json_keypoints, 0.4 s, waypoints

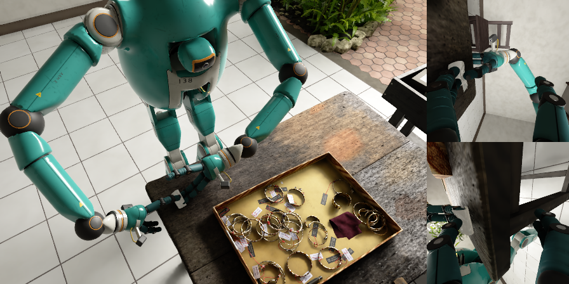R 439 -281 769, -1 80 -60, 0 -60 -80, 126, tips 0 -72 145, 12 71 147, -12 71 146. L 440 -225 881, 1 -98 -17, 0 -17 98, 126, tips 0 75 146, 12 -73 147, -12 -73 147. Camera 839 -343 1603, -54 31 -78, 51 86 0
{"right": {"points": [440.2, -376.8, 841.0, 439.2, -237.0, 827.9, 439.2, -324.2, 710.8], "thumb": [0.0, -72.4, 145.2], "index": [11.5, 70.7, 146.6], "middle": [-11.5, 71.1, 146.5]}, "left": {"points": [439.1, -107.1, 902.4, 439.8, -238.1, 953.3, 440.2, -212.5, 809.5], "thumb": [0.0, 75.0, 145.5], "index": [11.5, -73.2, 146.6], "middle": [-11.5, -73.1, 146.6]}}

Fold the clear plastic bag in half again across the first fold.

{"right": {"points": [440.6, -377.3, 838.2, 439.7, -237.5, 825.1, 439.7, -324.6, 708.0], "index": [11.5, 70.4, 146.6], "middle": [-11.5, 71.2, 147.0]}, "left": {"points": [439.3, -107.8, 899.6, 439.9, -238.8, 950.4, 440.5, -213.1, 806.6], "thumb": [0.0, 75.2, 145.4], "index": [11.5, -78.7, 144.4], "middle": [-11.5, -80.1, 143.7]}}
